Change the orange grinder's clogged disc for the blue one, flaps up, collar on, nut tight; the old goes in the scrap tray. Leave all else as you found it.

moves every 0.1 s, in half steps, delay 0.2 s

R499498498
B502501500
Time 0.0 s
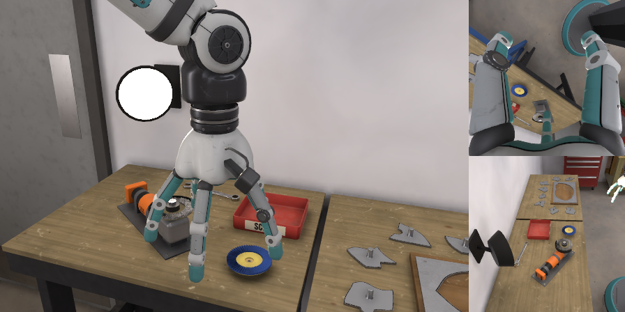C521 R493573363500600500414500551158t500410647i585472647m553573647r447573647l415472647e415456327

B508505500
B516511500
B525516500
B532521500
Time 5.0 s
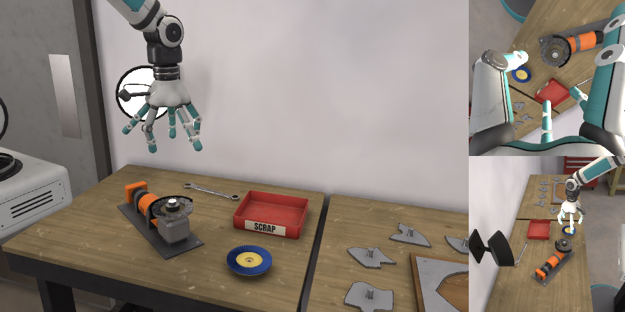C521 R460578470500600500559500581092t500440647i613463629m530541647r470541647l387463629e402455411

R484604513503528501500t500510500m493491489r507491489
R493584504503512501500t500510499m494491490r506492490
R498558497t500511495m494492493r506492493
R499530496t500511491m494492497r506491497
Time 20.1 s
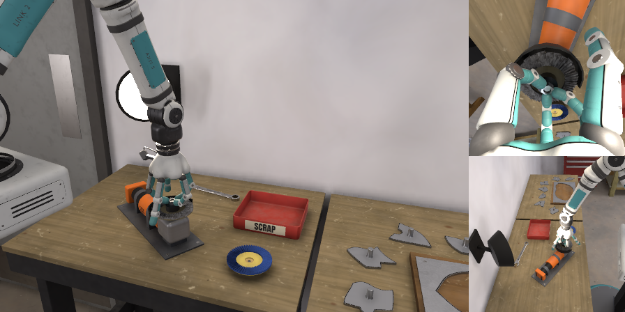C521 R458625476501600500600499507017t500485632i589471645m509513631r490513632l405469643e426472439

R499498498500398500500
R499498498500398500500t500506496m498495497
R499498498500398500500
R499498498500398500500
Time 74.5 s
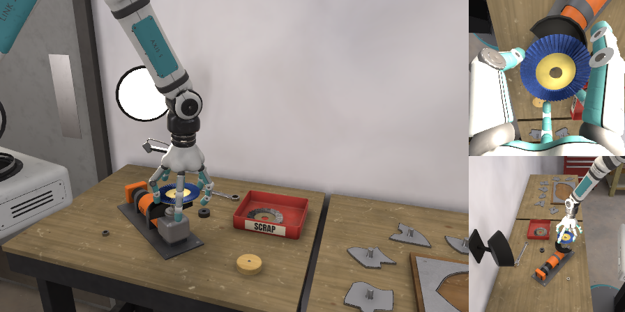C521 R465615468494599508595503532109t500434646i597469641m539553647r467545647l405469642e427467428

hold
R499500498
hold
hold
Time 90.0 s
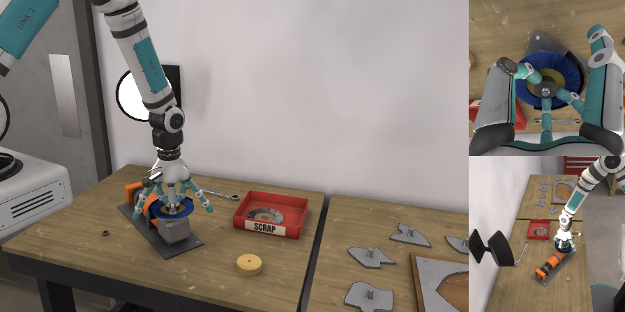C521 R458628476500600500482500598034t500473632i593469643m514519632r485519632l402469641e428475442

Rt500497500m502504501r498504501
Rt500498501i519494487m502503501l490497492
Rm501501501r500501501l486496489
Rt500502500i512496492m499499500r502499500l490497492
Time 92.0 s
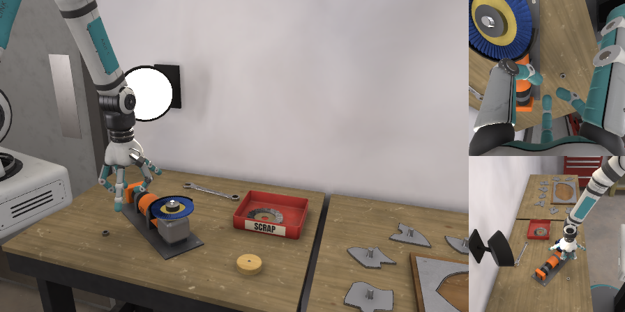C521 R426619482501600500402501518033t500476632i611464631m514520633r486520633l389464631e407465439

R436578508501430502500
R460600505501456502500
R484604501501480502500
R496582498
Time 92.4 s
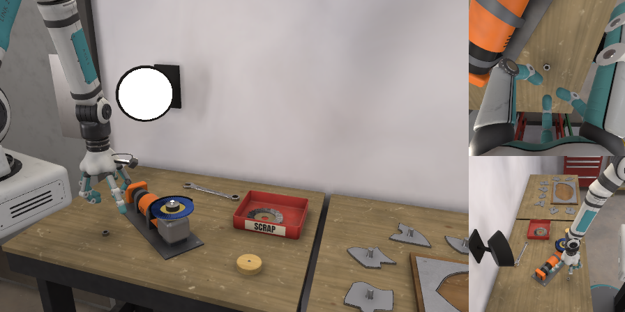C521 R409629484500600499409500458033t500476632i613463629m514520633r486520633l389464631e401471450

R501550497502500499500
R501522497
R499506496
hold
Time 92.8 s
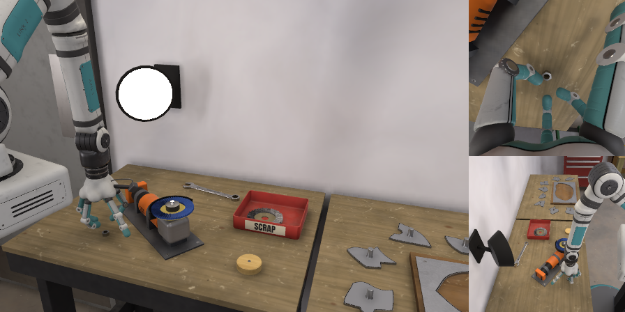C521 R407647485500600499414500450033t500476632i613463629m514520633r486520633l389464631e403484464

hold
hold
R501512497
R501526497
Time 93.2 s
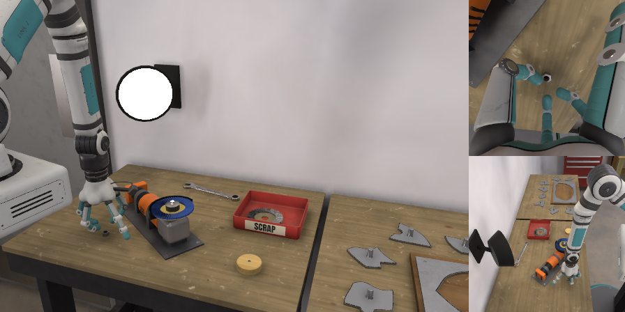C521 R407648485500600500413500450033t500476632i613463629m514520633r486520633l389464631e403485465

R502528499501500502500
R502522499
R502518496
R501516494
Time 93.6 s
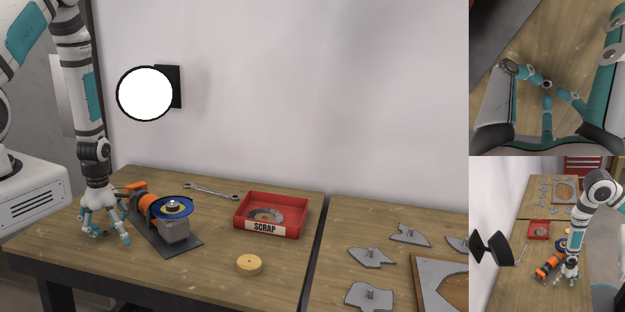C521 R407653485500600500413500450033t500476632i613463629m514520633r486520633l389464631e403489468

R501510497
hold
hold
hold
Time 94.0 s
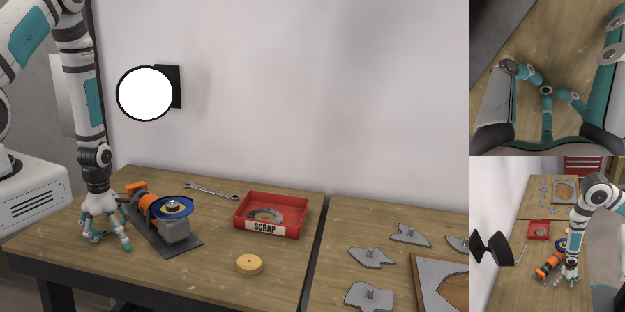C521 R407656485500600500413500450033t500476632i613463629m514520633r486520633l389464631e404492470

Rt500503500m498497500r502497500
Rt500505500m497496500r503495500
Rm497496500
Rt500504500m497496499r503495499
Rt500504500m497496499
Rt500500499m499499499r501499499l498500498
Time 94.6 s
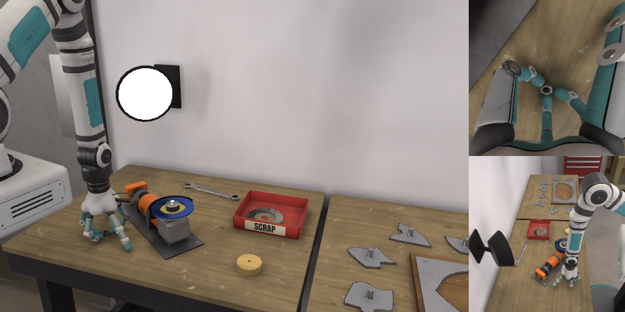C521 R407656485500600500413500450024t500480632i613463629m512516633r489516633l389464631e404492470

Rt500502498i497501503m499498498r501498498l500501500
Ri494502505l503501503
Ri494502505m499499499l504501503
Ri494502505r501498499l504501503
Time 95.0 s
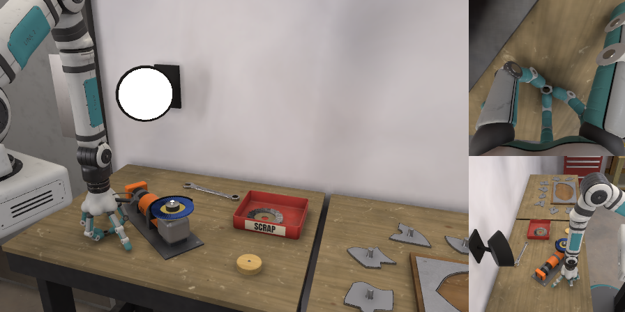C521 R407656485500600500413500450019t500482632i613463629m510514632r490514632l390464632e404492470

Ri494502505
Ri494502505l506502504
Ri494502505m499499500l506502505
R501490497r502498499l506502504
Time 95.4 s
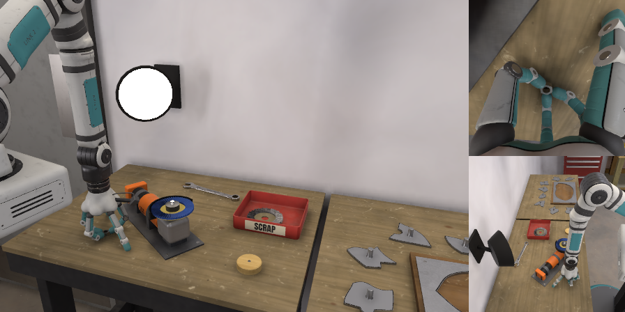C521 R407656485500600500413500450018t500482631i607465635m510513631r490513632l394466635e404492470

R501476497i496501503l506502504
R501458497t500502499l503501502
R501442497m499498499l504501502
R505422497l504501502
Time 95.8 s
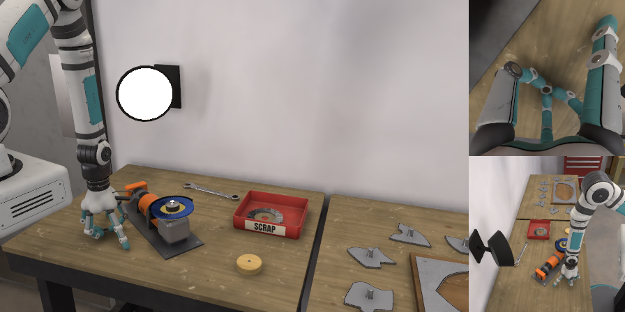C521 R407653485500600500413500450018t500482631i602467638m510513632r491513632l400468639e404490468

R511400495m498498499
R532396491500496500500l503501502
R561408487500494500500
R587432484500492500500
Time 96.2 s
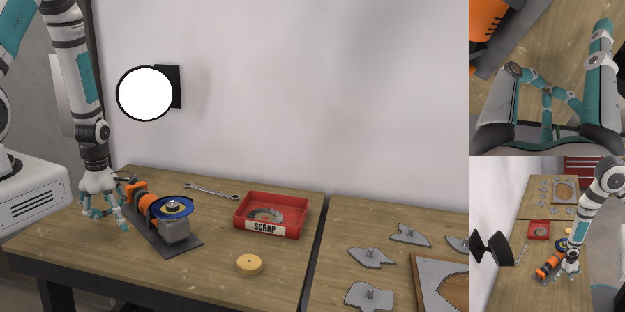C521 R408636484500600500413500450018t500483632i600467640m510513632r491513632l404469642e402476456

R606460479500490500500
R614482478497490499500
R617494478499490498500
R612500477499490498500
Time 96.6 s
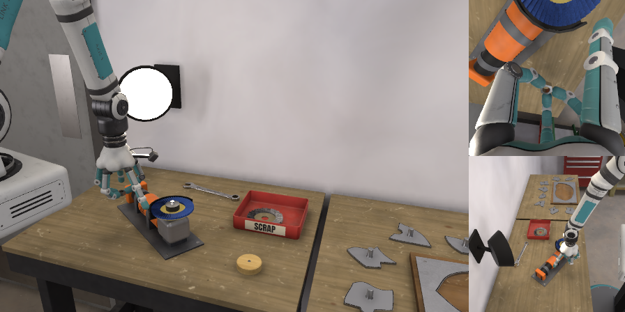C521 R426621481499600501417500445017t500483632i600467640m510513632r491513632l406469643e408466441

R603502478499490498500
R582500482499492498500
R556500487
R532500494502498499500
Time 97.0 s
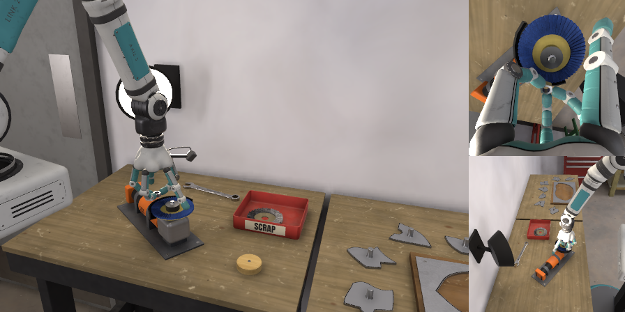C521 R450621477499600500421500439017t500483632i600467640m510513632r491513632l406470643e420469438

hold
R501498497
R499498498499500498500
hold
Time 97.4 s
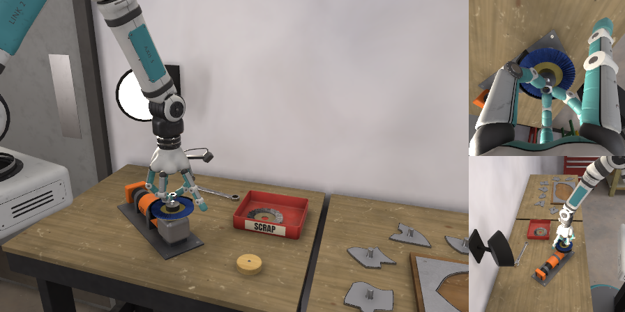C521 R459621476499600501422500437017t500483632i600467640m510513632r491513632l406470643e424470437

hold
hold
R497504495
R494508494
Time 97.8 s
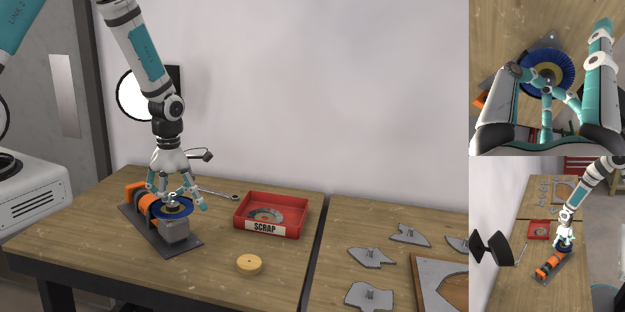C521 R458621476500600500422500437017t500483632i600467640m510513632r491513632l406470643e424470437

R496510498
R499510498
R501510497
R501508497
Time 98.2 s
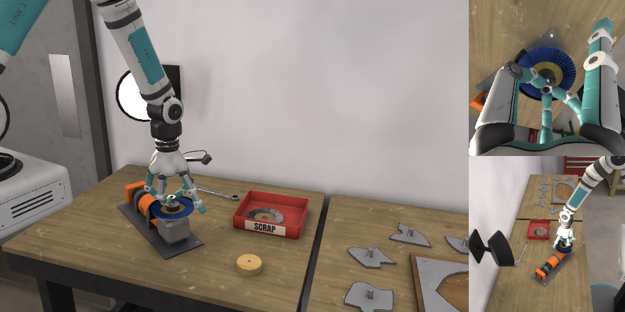C521 R458623475500600500422500437017t500483632i600467640m510513632r491513632l406470643e425471438

Rm499498498r500498499
hold
hold
R501502497500530500500t500505498i503499498m498496497r502496498l499500499
R502502499500564500500t500509494m495492494r505493495
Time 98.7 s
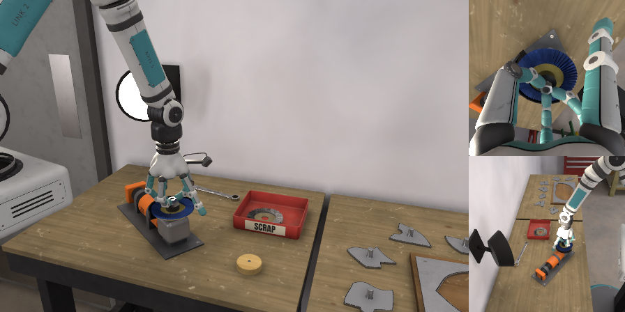C521 R458624475500600500422500437017t500482632i600467640m509513631r490512632l406470643e426472439

R500500500500586500500t500511493i501500499m494491493r506492494l501500500
R501500497500598500500l503501501
R501500497500602500500i499501501m494492494r505493495l504501502
R501498497500602500500t500508494i496501502m495493494r504494495
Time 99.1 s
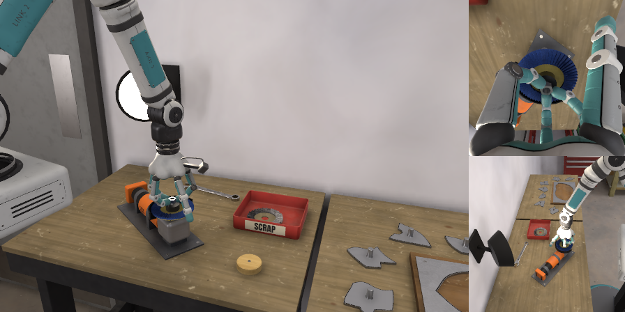C521 R458624476500600500401500483015t500484631i601467639m510512631r491511631l407470643e426472439

R499500496500602500500t500508495m495493495l502501501
R499500496500602500500t500507495i497501502r504495495
R499500496500600500500i496501502r504495496
R499500496500600500500i496501502m496493496
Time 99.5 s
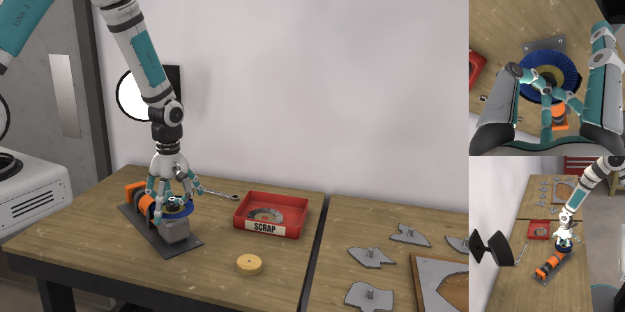C521 R458625476500600500418500558015t500484631i597468641m509512631r491511631l410471644e426472439

R499500496500602500500
R498500494500602500500i497501502
R497500495500602500500t500507496i497501502r504495496
R497500495500602500500i497501501
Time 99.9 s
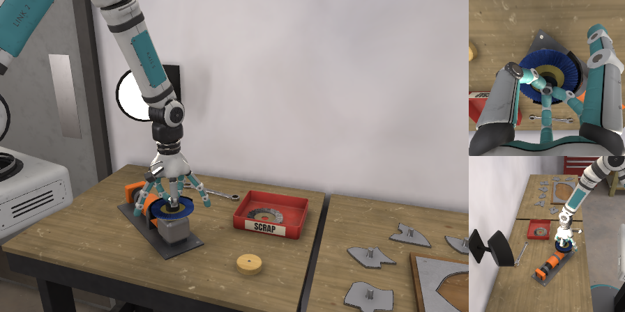C521 R458625476500600500482500598015t500484631i593469643m509512631r491511631l410471645e426472439

R497500495500602500500t500506496i499500500l501500500
R497500495500602500500r504495496
R497500495500602500500i499501500m497494495r504496496
R495500496500602500500t500505497m497494496r503496497
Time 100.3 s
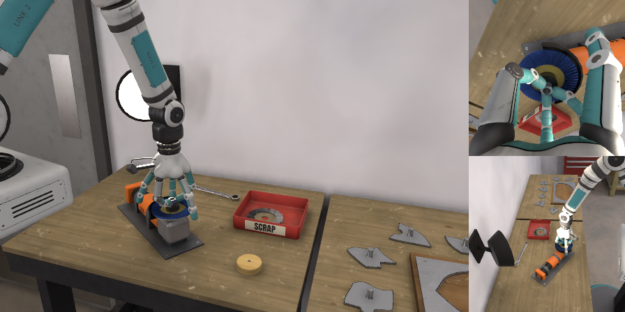C521 R459625476500600500557500582015t500484631i590470645m509513632r491512632l411471645e426472439

R495500496500602500500
R496500498500602500500
R496500498500602500500
R496500498500602500500
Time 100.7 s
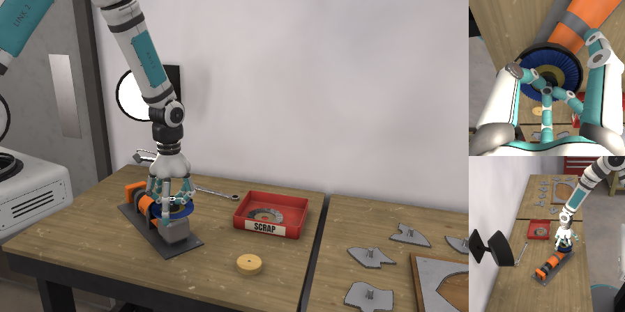C521 R459625476500600500598500518016t500484632i589471645m510513632r491512632l412471645e426472439

R496500498500602500500
R496500498500600500500
R497500499500600500500
R497500499500602500500
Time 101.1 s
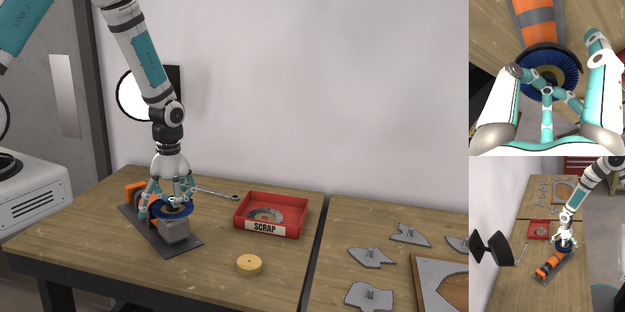C521 R458625475500600500582500443016t500484632i589471645m510513632r492512632l412471645e426472439

R497500499500602500500
R497500499500602500500
R500500500500602500500
R500500500500594500500
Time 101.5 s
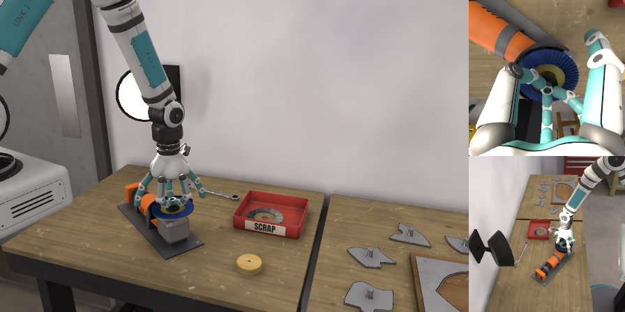C521 R458625475500600500519500402015t500484632i589471645m510512632r492512632l412471645e426472439

R499500498500582500500
R501500497500552500500
R501500497500520500500m495495495
hold
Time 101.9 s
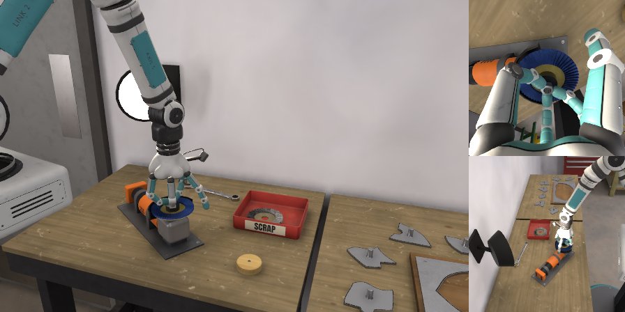C521 R458625476499600500454500411015t500484631i589471645m510512632r492512631l412471645e426472439

hold
Rt500503498m497496497r502498498
Rt500501500m500499500r501499500
R501498497500496500500t500499500m501500500r500501500
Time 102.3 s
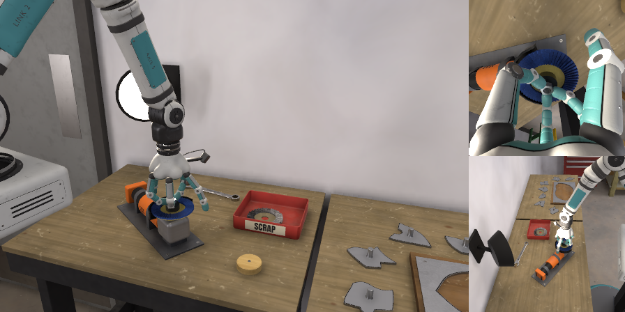C521 R458625476499600500450500413015t500484631i589471645m510513631r492512631l412471645e426472439

R501500497500490500500m501500500
R501500497500466500500t500499500m501501500r499501500
R501498497502438499500t500499500
R499498498502418499500t500496500i504499498m502503500r497504500l496499498
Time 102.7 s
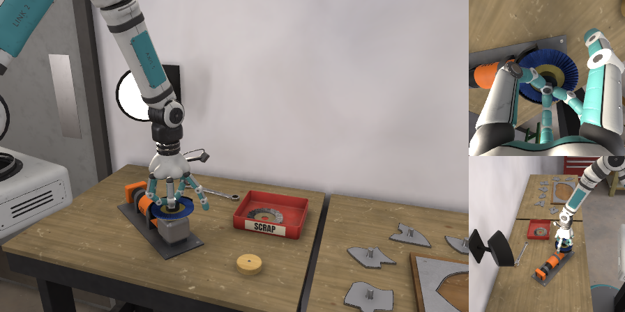C521 R458625476500600500457500410018t500482632i589471645m511514632r491513632l412471645e426472439

R499498498500404500500t500497500
R502498499500400500500i506498497r498504500l494498497
R502498499500400500500i511496494r499502500l487496493
R501498497500398500500i512496492l488496493
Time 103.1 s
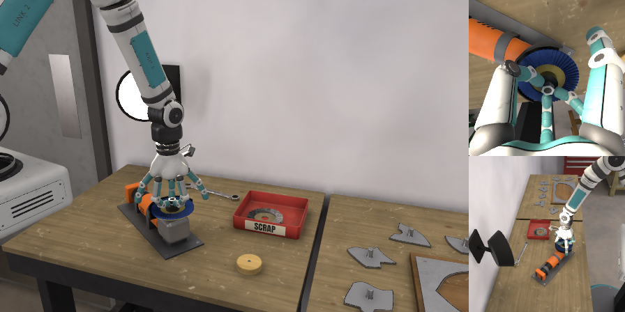C521 R458625476500600500521500402025t500479632i592471643m513516632r488516632l408470643e426472439

R498498497500398500500i512496491l486495491
R499498498500398500500i510496492r500500501l490497493
R501498497500398500500i508497494l493497494
R501498497500398500500i505498496l496499497
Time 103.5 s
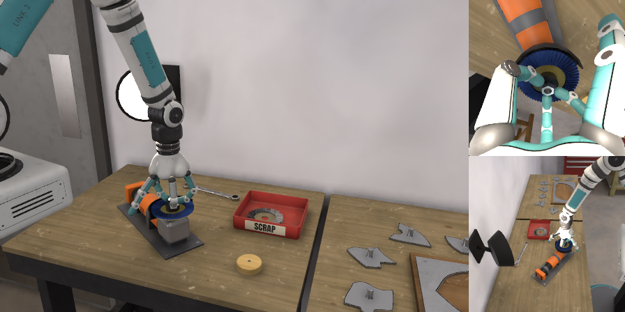C521 R458625476500600500584500445027t500479632i605466635m513517632r488517632l393465634e426472439

R501498497501398502500
R499498498501400502500i501500499
R499498498500400500500t500500501
R499498498500398500500
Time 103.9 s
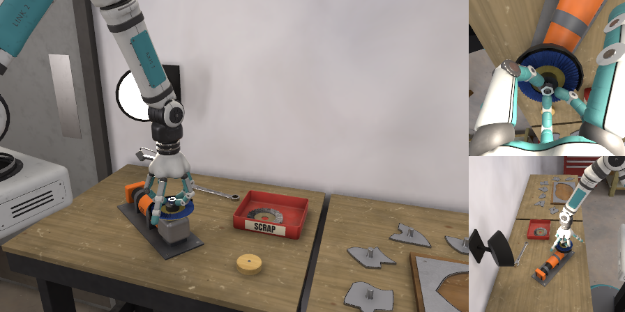C521 R458625476500600500598500520027t500479632i612464630m513517632r488517633l388464630e426472439

R501498497500398500500
R501500497502398499500
R501498497502398499500
R501498497500398500500
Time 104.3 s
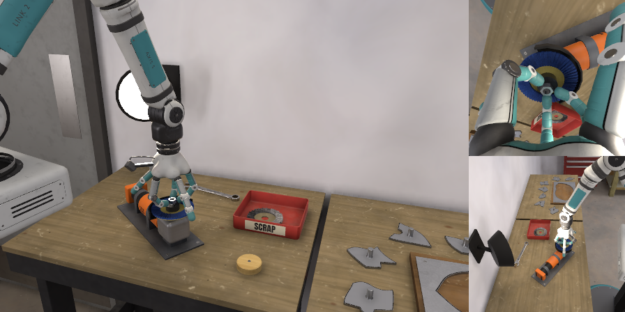C521 R458624476500600500555500583027t500479633i612464629m513517632r488517633l388464630e426472439

R499498498500400500500
R499498498500400500500
R499498498500398500500
R501498497500398500500
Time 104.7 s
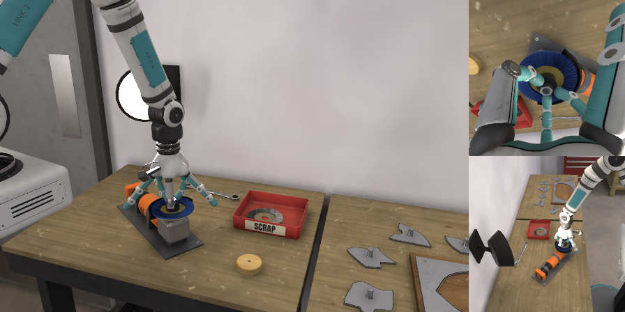C521 R458624476500600500481500598027t500479633i612464629m513517632r488517633l388464630e426472439

R501498497500398500500
R501498497502398499500
R499498498502400499500t500502500m499499501r501498500
R499498498500412500500t500505500m497497501r503495500
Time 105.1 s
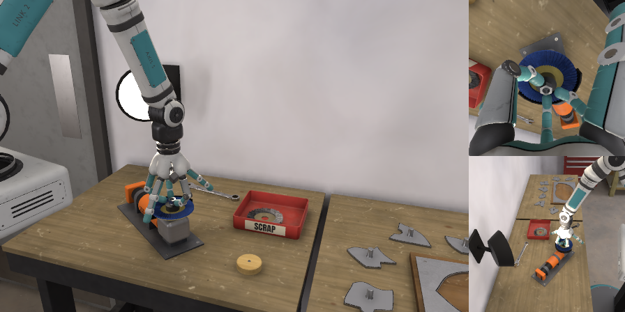C521 R458624476500600500417500555027t500479633i613464629m513517632r488517633l388464630e426472439

R501498497500428500500t500505500
R501498497500458500500t500502499m499499499r501499499
Rt500505495i496501503m497497496r502497496l504501503
R499500498500498500500t500504496i494502505m498498497l506502505
